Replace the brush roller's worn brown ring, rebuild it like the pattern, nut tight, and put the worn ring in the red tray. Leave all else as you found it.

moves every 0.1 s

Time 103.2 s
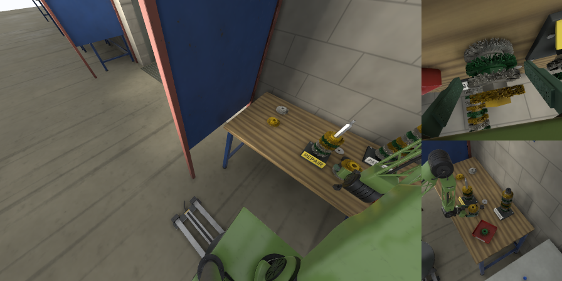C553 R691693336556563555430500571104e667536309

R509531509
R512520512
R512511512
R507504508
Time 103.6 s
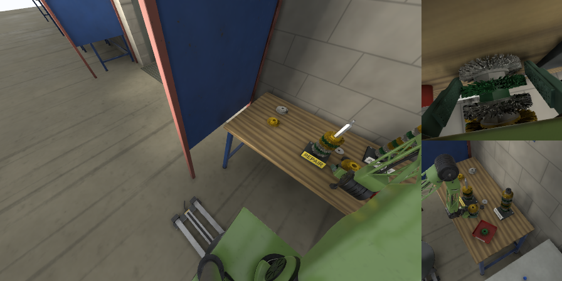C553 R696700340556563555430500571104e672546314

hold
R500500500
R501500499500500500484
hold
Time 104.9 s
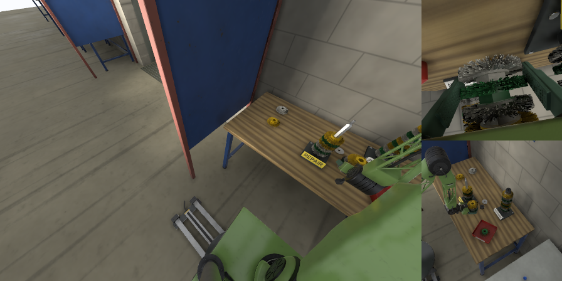C553 R694685342555563555430500571095e661529309

R492447510
R492449511
R492448511
R493448511
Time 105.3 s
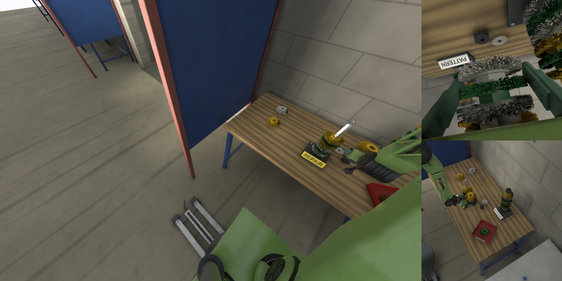C553 R691662347556563555430500571095e642508301

R492448512500500500500
R492448511
R492448511
R492449511
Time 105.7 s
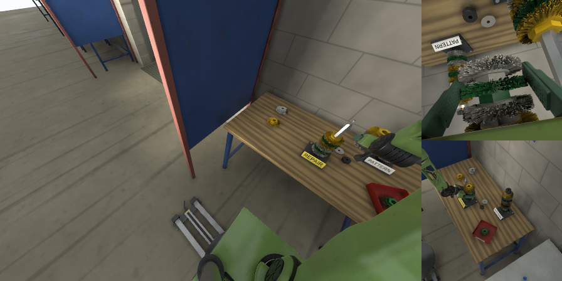C553 R688640352555563554430500571095e623491290

R492449513
R488453518
R483459524
R478473532
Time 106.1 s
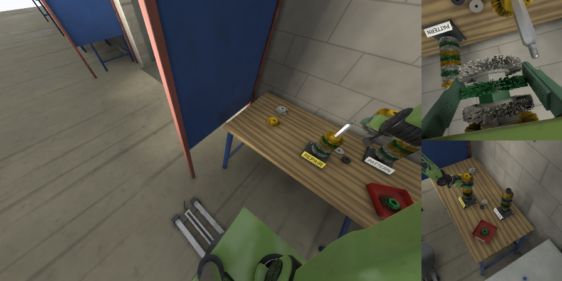C553 R682620360555563554430500571095e606481281

R474485536
R477495533
R483498523
R492499512
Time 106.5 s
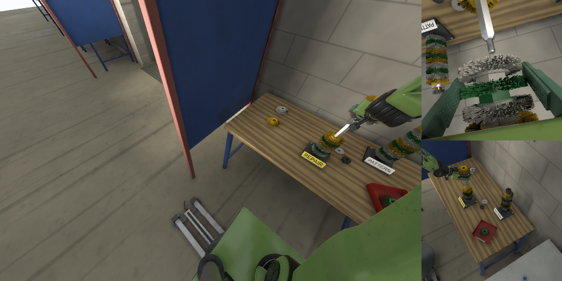C553 R673616373556563554430500572095e599481286

hold
hold
R500500500
R500500500
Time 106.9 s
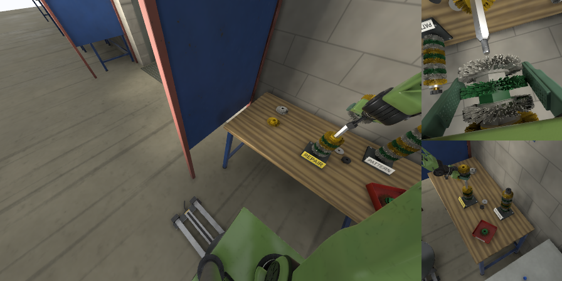C553 R672616374555563554430500571095e598481286

hold
hold
hold
R500508500
R500517500
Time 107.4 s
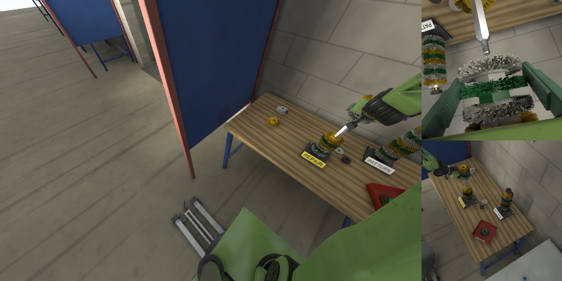C553 R672617374556563555430500571095e599481288

R500523500
R500522499
R500521500
R500522501
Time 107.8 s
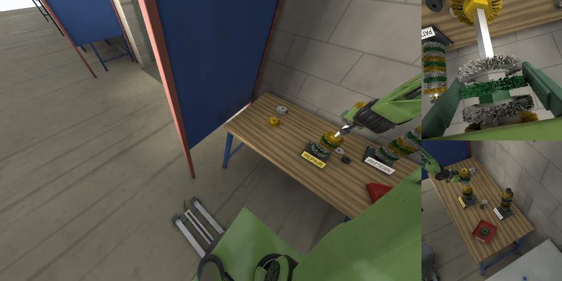C553 R672627374555563554430500571095e604486294

R499521500
R499522499
R499522499
R499522499
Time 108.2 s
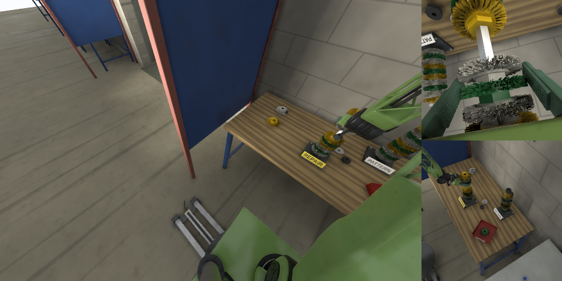C553 R672636374556563555430500571096e609491301

R499522499
R499522499
R499521499
R499521499
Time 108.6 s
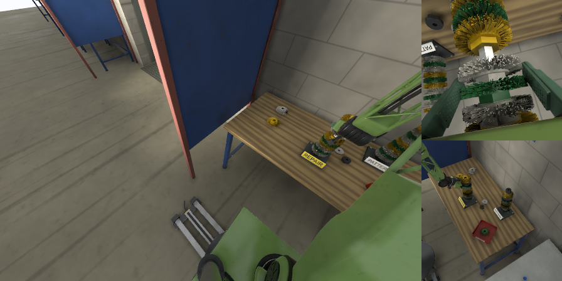C553 R672646374556563554430500571095e615497308

R499519499
R499516499
R499508499
R499503499500500500510
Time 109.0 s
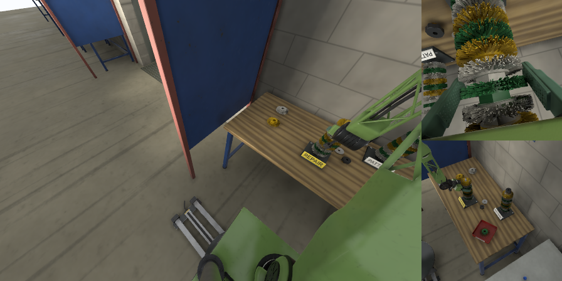C553 R672653374556563555430500571096e618502313

hold
hold
hold
hold
hold
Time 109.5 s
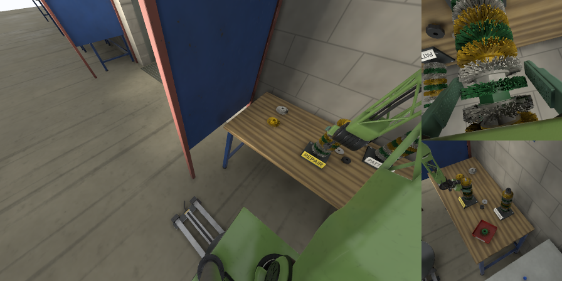C553 R672653374556563554430500571104e618502313

R492493492499500501500
R483484484
R481469483500499501500
R487460488
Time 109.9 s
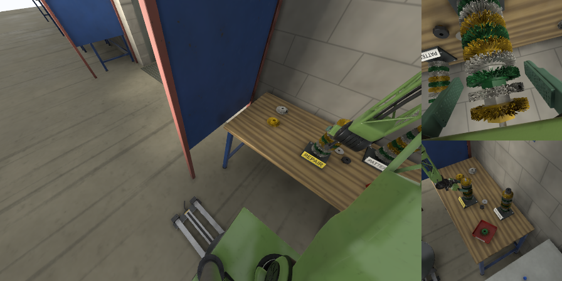C553 R667646369555564554430500571104e612495306

R498453494501499502500
R509453502501499503500
R527464508499500504500
R539476513498502504500
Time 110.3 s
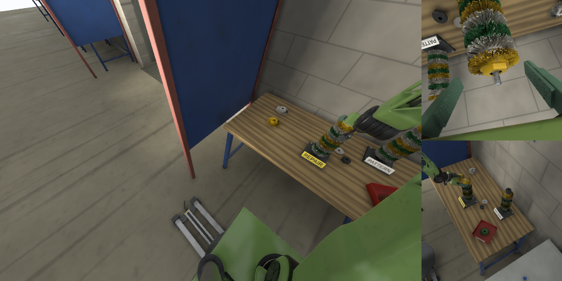C553 R671627369552566555429497570104e605484291

R548488515498503504500
R549494516497502504467
R550500515497502504500
R548506515496502504500
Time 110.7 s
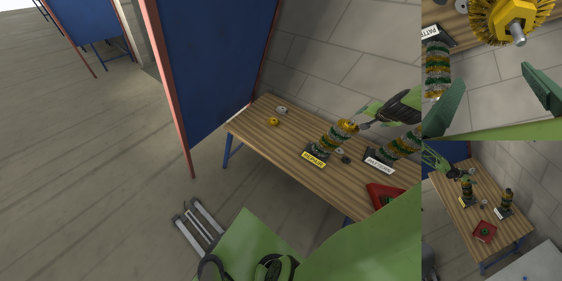C553 R692624376549571550432495573088e613488291

R546515514494501506500
R542523512493501508500
R535535509491500509500
R526544507489499510500
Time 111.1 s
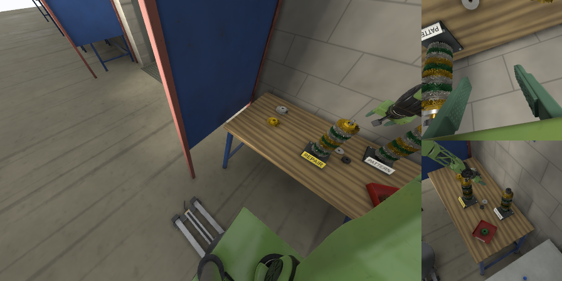C553 R710634381541582541433496574071e628498299

R516550503488499511500
R508553500488499511500
R501554498489499511500
R498555497489499511500
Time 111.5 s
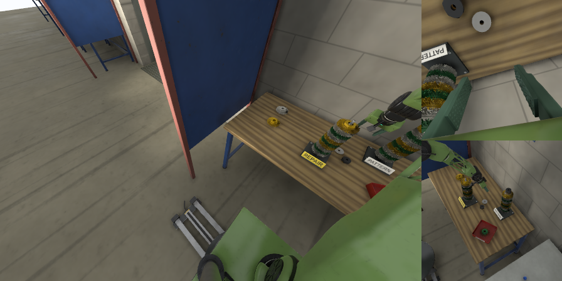C553 R714657381525593526433497574071e641513310

R496554496488499511500
R496554496488498511500
R496553496489498511500
R497550497489499510500
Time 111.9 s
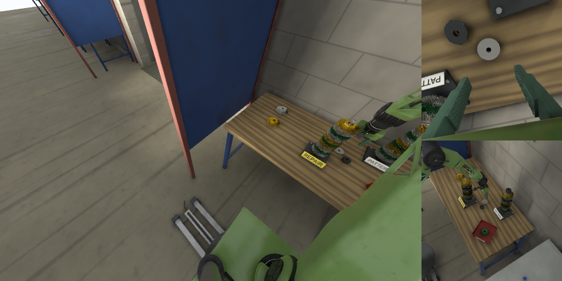C553 R713680379509599510431499573071e652530320

R497540498491499508500
R498529498494499505500
R499514498
R499505500499500501500
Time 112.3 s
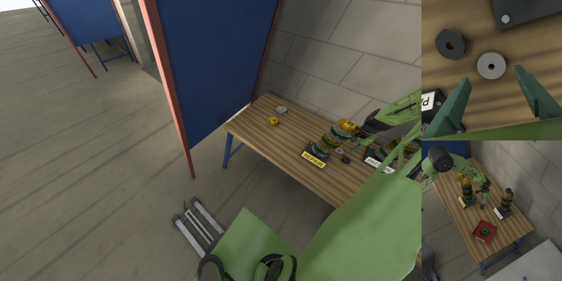C553 R712693378500600500430500572071e658542326

R499500500
hold
R500502500
R500512499
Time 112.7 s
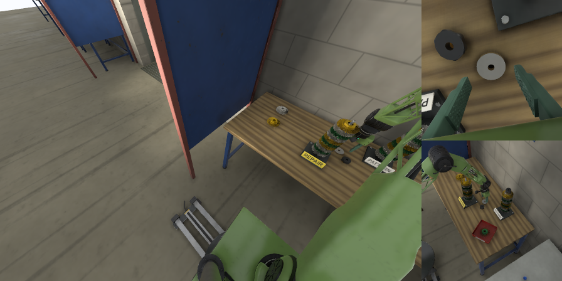C553 R712694379500600500430500572071e658542327

R500523499
R500526499
R499522500
R500513500
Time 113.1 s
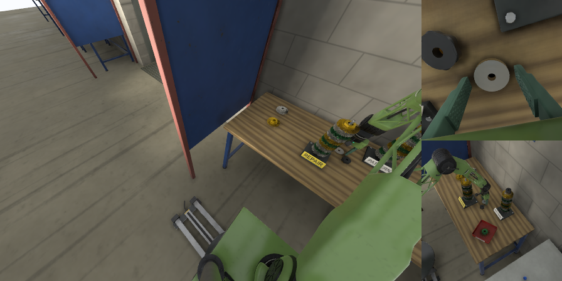C553 R712703378500600500430500572071e661549329

R500504500
hold
R500500500500500500477
hold
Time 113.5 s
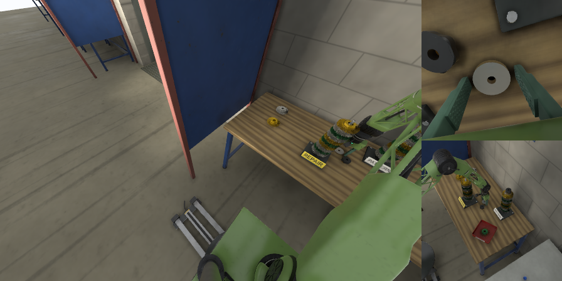C553 R712705378500600500430500572071e661549329

hold
hold
hold
hold
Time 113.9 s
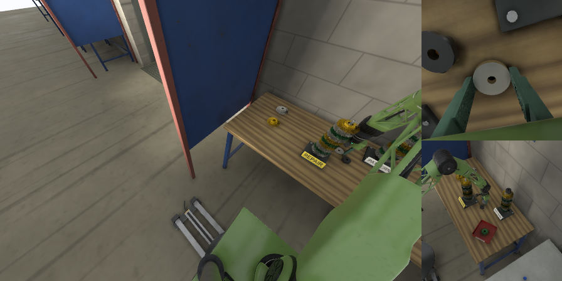C553 R712705378500600500430500572055e661549329

hold
hold
R499486500
R499471500
R497457499500499500500
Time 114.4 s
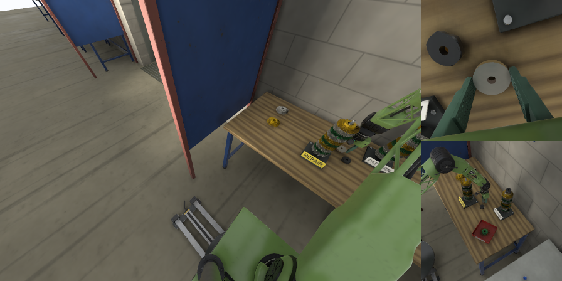C553 R711696378500600500430500572055e659545328

R496453499
R494448499500498500500
R494446500
R494447500500498500500
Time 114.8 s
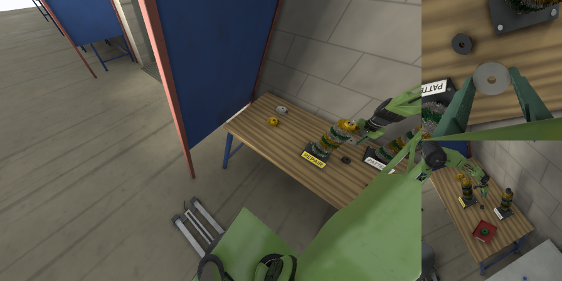C553 R709674378500600500429500570055e651530321

R493448499
R493448499500498500500
R493448499
R493447499499498501500
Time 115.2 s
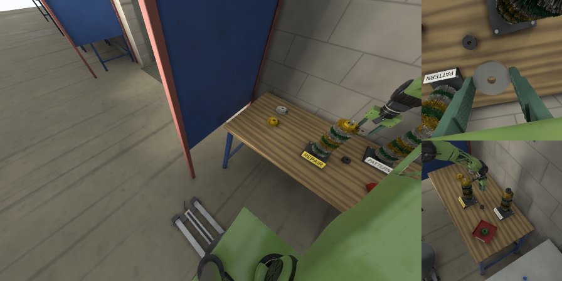C553 R706651377500600500427500568055e643517314

R492448499499498501500
R490449498500498500500
R487449498500498500500
R481452498500498500500
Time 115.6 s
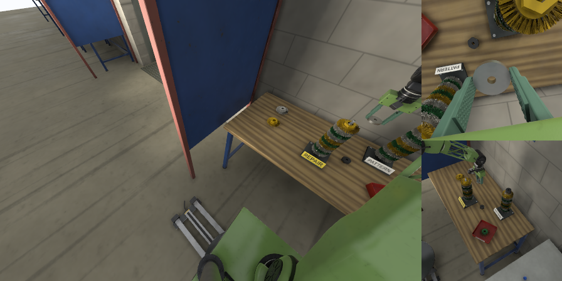C553 R701628377500600500425500566055e633506307

R473459497500498500500
R461473495500498500500
R453488493500498500500
R450500494499498501500
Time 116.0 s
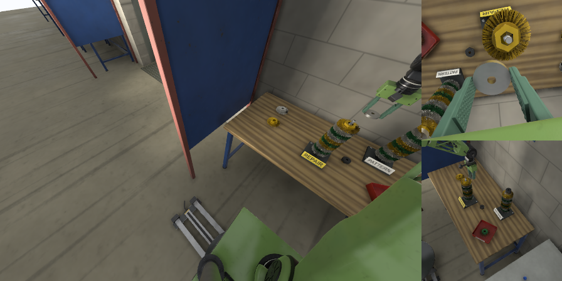C553 R683619374501600500423500563055e620495301

R453504494
R468513496500499501500
R485518497
R496514499
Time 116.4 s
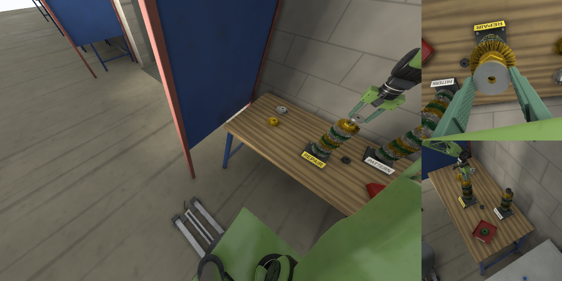C553 R671625373500600500422500562055e613492300

hold
hold
hold
hold
R500500500
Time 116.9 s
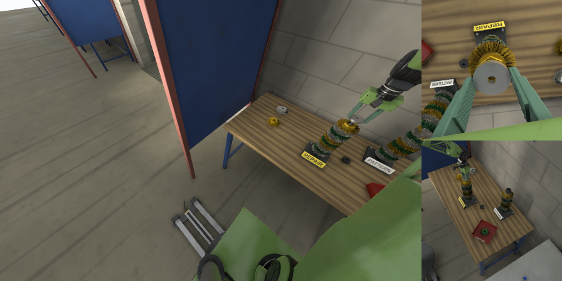C553 R671625373499600500422500562055e614492300

hold
hold
R500502500
R500504500
R500505500
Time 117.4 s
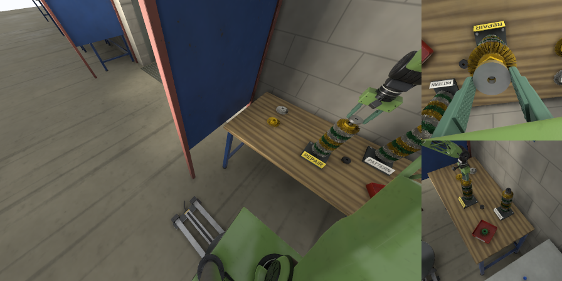C553 R671626373499600500422500562055e614493301

R500505500
R500506500
R500506500
R500505500
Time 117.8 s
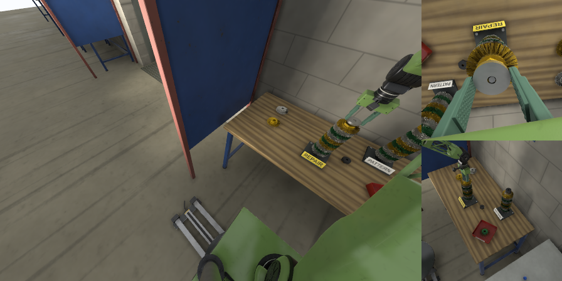C553 R671629373499600500422500562055e615494302

R500505500
R500506500
R500506500
R500505500
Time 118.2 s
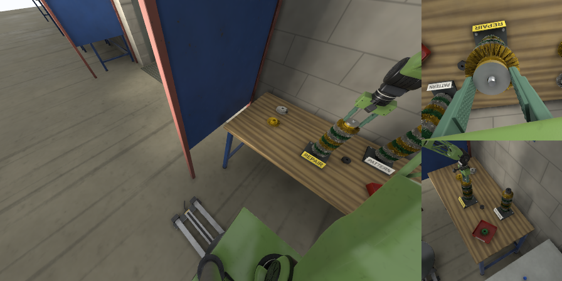C553 R671631373499600500422500562055e616495303

R500504500
hold
hold
R500501500500500500513
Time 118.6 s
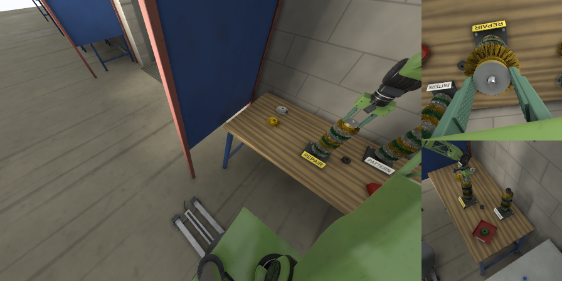C553 R671632373500600500422500562055e616495303

hold
hold
hold
R501493500
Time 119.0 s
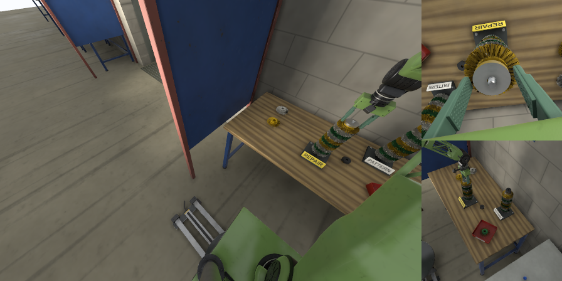C553 R671632373500600500422500562068e616495303

R505480499
R514468495500501500500
R525463490500502500500
R535472487500503500500
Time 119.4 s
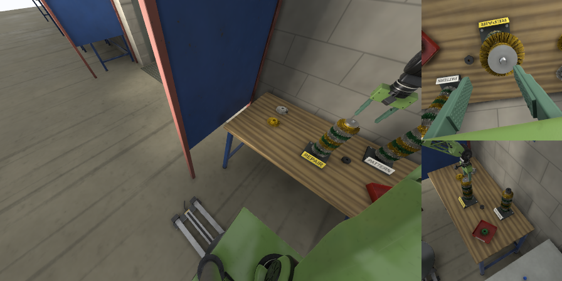C553 R679618370500600500423500564068e616492298

R541491485500503500500
R539514487500503500500
R531534490500504500500
R522546492500504499500
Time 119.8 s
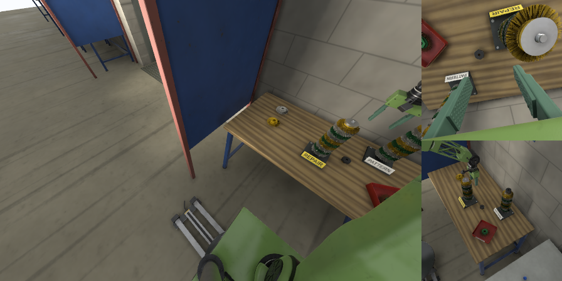C553 R694627365499600500427499568068e626496297

R517552494500503499500
R514552495500503500500
R513552496500503500500
R513553496
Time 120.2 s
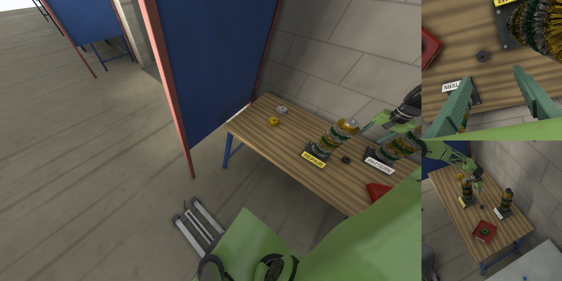C553 R700650363499600500430500571068e637506304

R512552495500502499500
R512553495500503499500
R512553496500503500500
R512552496500503500500
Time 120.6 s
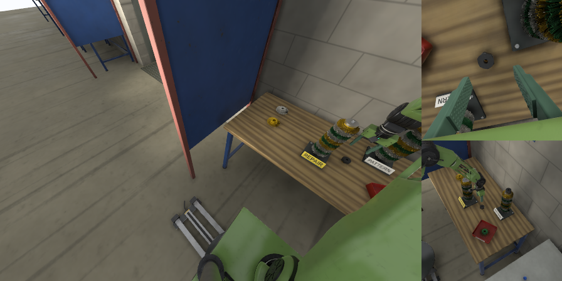C553 R706673361500600500432500574068e649519310

R512551496500503500500
R510545496
R509536497500502500500
R505521498
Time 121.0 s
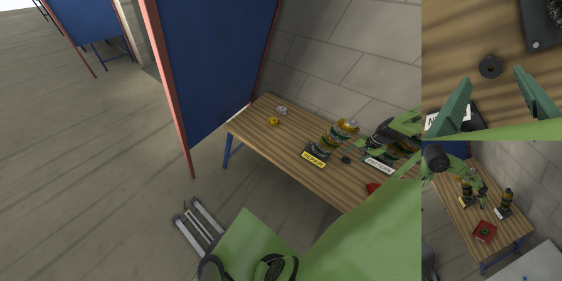C553 R710691359499600500435500576068e659532315

R502508499
hold
hold
R500512500
